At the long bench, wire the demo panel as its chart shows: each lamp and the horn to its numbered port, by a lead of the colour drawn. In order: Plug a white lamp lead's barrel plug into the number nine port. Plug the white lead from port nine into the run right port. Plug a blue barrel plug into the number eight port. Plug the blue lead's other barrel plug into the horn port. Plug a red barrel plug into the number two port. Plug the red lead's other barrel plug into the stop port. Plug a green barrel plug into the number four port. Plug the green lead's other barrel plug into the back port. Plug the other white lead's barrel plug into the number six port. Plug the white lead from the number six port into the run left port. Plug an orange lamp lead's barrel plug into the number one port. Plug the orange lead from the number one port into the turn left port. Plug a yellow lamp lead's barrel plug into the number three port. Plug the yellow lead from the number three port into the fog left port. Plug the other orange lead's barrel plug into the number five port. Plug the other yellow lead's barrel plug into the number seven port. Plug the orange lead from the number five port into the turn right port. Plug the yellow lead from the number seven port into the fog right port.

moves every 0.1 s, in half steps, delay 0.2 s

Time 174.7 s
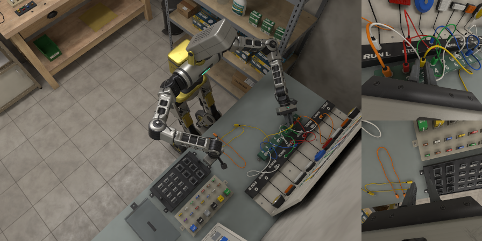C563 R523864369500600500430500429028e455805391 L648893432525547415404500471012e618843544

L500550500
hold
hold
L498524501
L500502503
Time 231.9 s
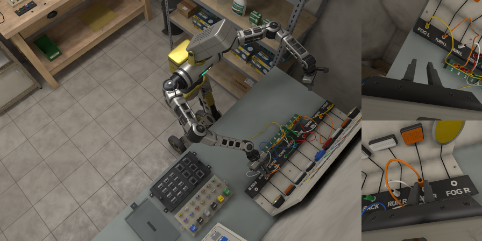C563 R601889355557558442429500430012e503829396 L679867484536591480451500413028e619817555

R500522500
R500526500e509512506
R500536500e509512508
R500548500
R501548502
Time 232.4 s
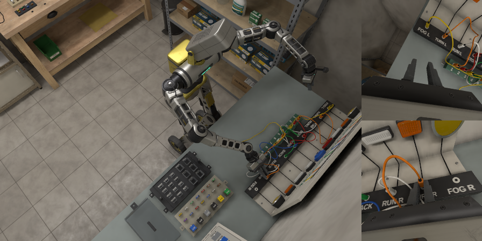C563 R601893355558557441428500430012e504833397 L679867485536591480451500413028e619816555

R501540502
hold
hold
R501518502
R498500501
R500496503
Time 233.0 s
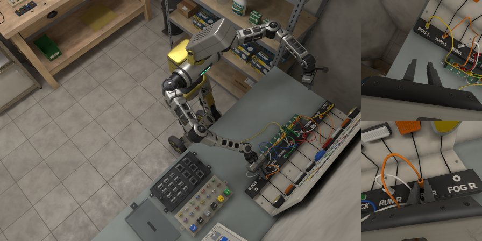C563 R601895355558555440428500430012e505834397 L679867485536591480451500413028e619816555

hold
R500496503
hold
R500496503500500500510
hold
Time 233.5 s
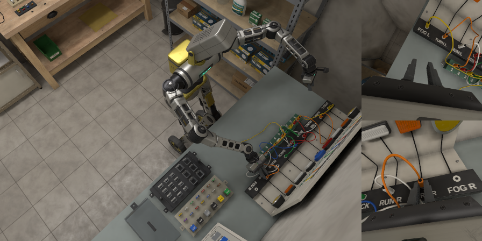C563 R601895354557558442429500430012e504833397 L679867484535591480451500413028e619816555

hold
R499498498
hold
hold
hold
R495494506
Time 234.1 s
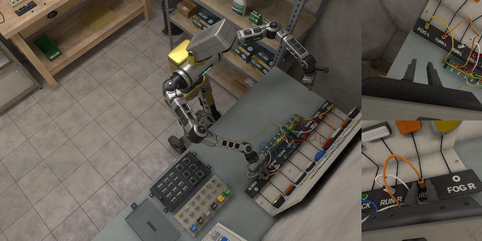C563 R601894355557558442429500430022e504833397 L679867484535591480451500413028e619816555

R487486513
R471470527
R456456544
R442442559501500502500e439450473 Le500502500
R434434565505500504506e441438479
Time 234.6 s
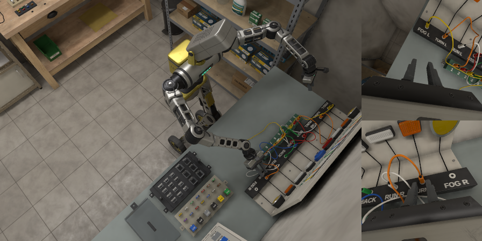C563 R596890359557558442429500430022e500830394 L679867484535591480451500413028e619816555

R436438561514500515500e450434488
R443446554525500526500e464440495
R452452546536500538500e481448502
R460464543544496547500
R469480549546486550500
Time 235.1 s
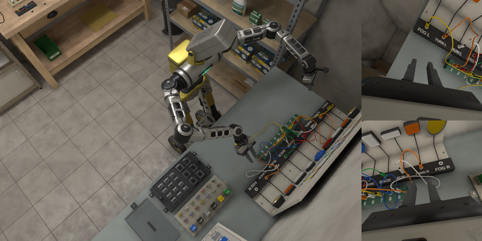C563 R579873376546575453429500430028e485812390 L679867484535591480451500413028e619816555

R476496554542474548500
R481514555535460546500
R486528554531450544500
R486536551524448545500
R485536549520448545500
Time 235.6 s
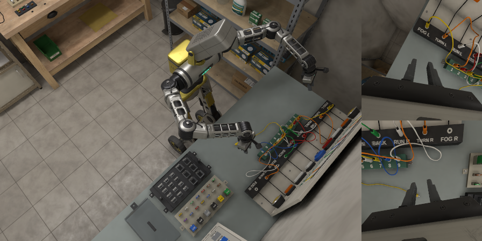C563 R573873390513599492451499413028e494811393 L679867484536591480451500413028e619817555

R484534548514448547500
R484532545509446548500
R484530542503446550500
R484530538499448548500
R487528535494450545500
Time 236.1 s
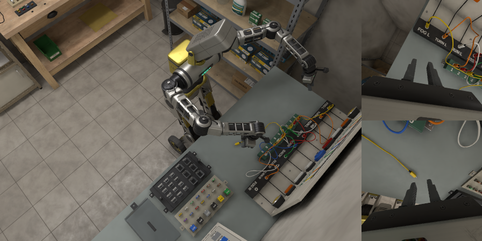C563 R568882402470595500499500400028e514817403 L679867484536591480451500413028e619817555

R489524531492454542500
R493518523490464533500
R495512514493476520500
R498506504496488511500
hold
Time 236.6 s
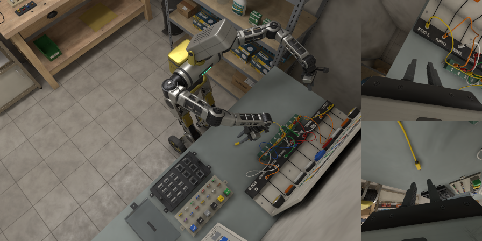C563 R566887409444580480534500406028e527823416 L679867484535591480451500413028e619817555

R500500500
hold
hold
R500516500
R497532500
R497548500
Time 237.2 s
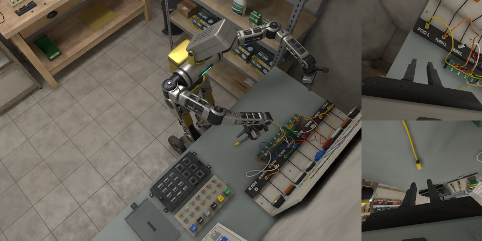C563 R566889409442578477537500407028e529825418 L679867484535591480451500413028e619817555

R496554498500498500500
R497548500
R499536498
R500524500
R501516502
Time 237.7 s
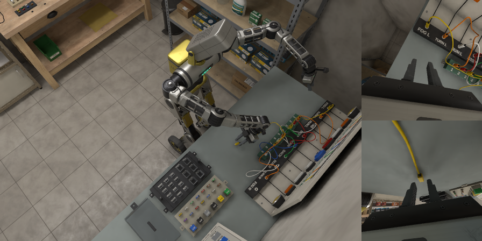C563 R565900409442578477538500407028e529831419 L679867484535591480451500413028e619817555

R501508502
hold
hold
R499500498500500500472
hold
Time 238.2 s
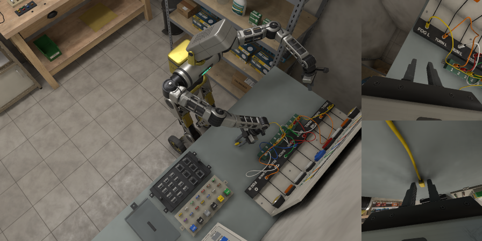C563 R565903409442578477538500407028e530834420 L679867484535591480451500413028e619817555

hold
hold
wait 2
R503484500502500493500
R502464499506502485500
R500446490511510474500
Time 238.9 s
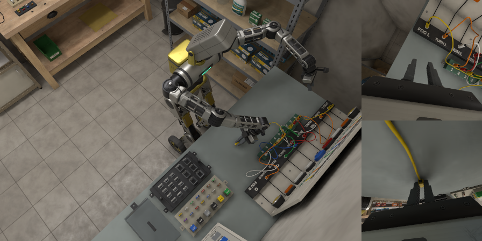C563 R565903409443579477538500408012e530833420 L679867484535591480451500413028e619817555

R498438481513520465500
R496442465513532457500
R494452452512542453500
R492458443508546451500
R491458442504548449500
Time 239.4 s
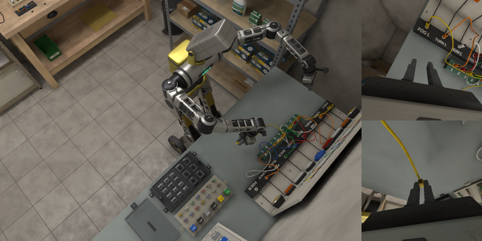C563 R564888402471596494516499401012e510819400 L679867484535591480451500413028e619817555

R491458439500548450500
R492458433495548451500e393480466
R495460428490548450500
R498464426485546451500
R506474422481544452500
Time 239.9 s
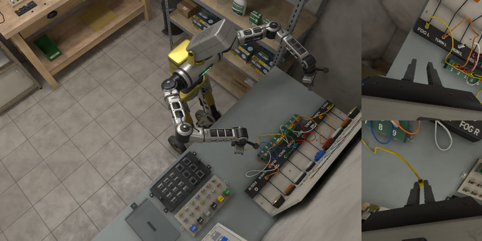C563 R562876385517598494471499404012e481814389 L679867484535591480451500413028e619816555

R517482417475544451500
R523492412472542453500
R528496411470538457500
R537506416471530462500
R543516424474520469500
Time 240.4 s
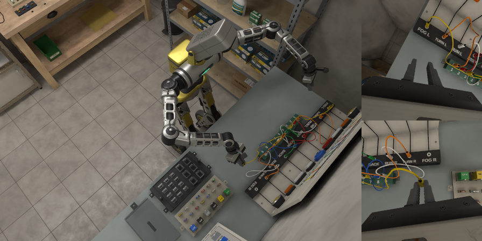C563 R567872362548579460436500423012e469817387 L679867484535591480451500413028e619816555

R539520442480512480500e536526500
R532518463487504490500
R518510484
R505504494499500498500
hold
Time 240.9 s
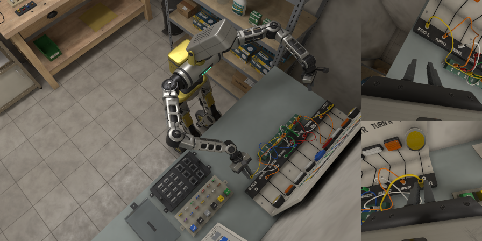C563 R575876349555563445429500429012e475823387 L679867484535591480451500413028e619817555

hold
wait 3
R516508485
R533518470499500498500
R542530460
R543538457
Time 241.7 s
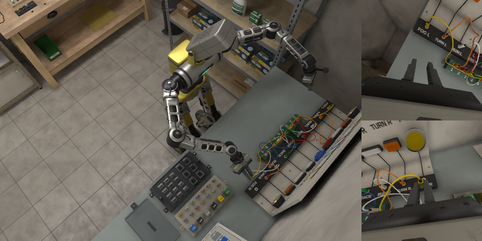C563 R576876347555563445429500430012e477824387 L679867484536591480451500413028e619816555

R531546469499500498500
R516554485
R504548495
R500534500e512516503
R498524501e507506502
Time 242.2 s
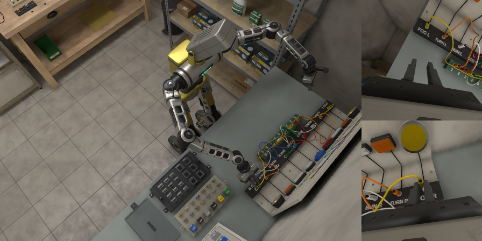C563 R585889339556562444429500429012e490833390 L679867484535591480451500413028e619816555

R500520500
R499526498
R499540498
R499550498
R499560498
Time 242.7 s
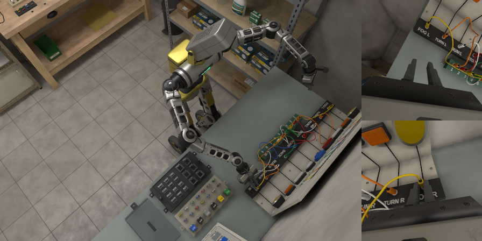C563 R585892339557560444429501430012e490834391 L679867485536591480451500413028e619816555

hold
hold
R497560500
hold
R498558501
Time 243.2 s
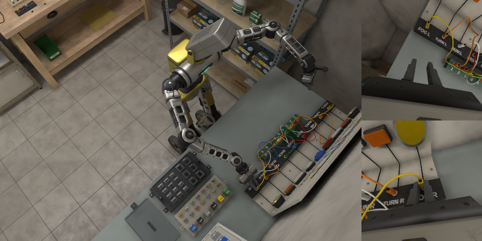C563 R585893339558557442429501429012e490836391 L679867485536591480451500413028e619817555

R498550501507502510500
R498536501
R498512501
R497484502
R495456506e490460493
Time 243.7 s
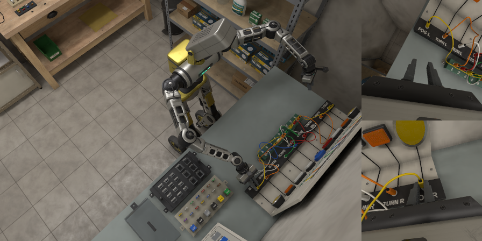C563 R586893339557559442429500430012e490835391 L679867485536591480451500413028e619817555

R489432511
R472436526
R459450539
R458464540
R467478533
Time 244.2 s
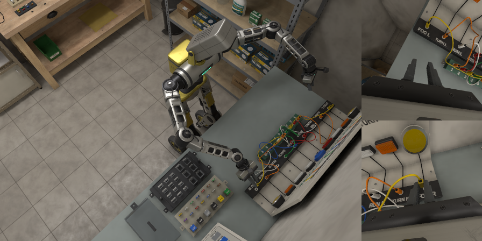C563 R581880343555561444429500430012e481825388 L679867484535591480451500413028e619817555

R483490518
R495498506
hold
hold
hold
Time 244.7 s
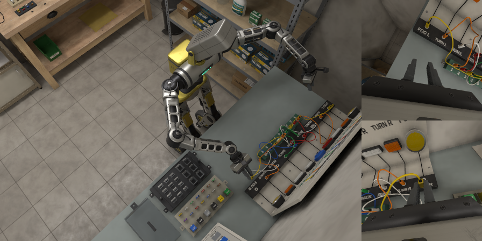C563 R575876349555561444429500430012e475824387 L679867484535591480451500413028e619817555

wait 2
R516510485498500497500
R531520469494500495500
R543530457492500493500
R544536456494500492500e554528511
R531546469495500494500
R515552483
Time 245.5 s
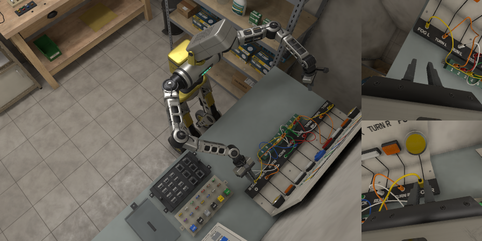C563 R582881342557557441429500430012e485829389 L679867484535591480451500413028e619816555

R504548495
R500534500
R500524500
R500520500
R500526500
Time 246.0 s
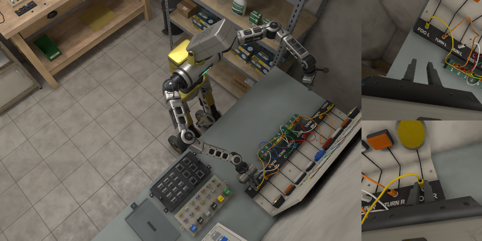C563 R585892339559555440429500430012e489836391 L679867484535591480451500413028e619816555

R500540500
R500550500
R500560500
R500562500
hold
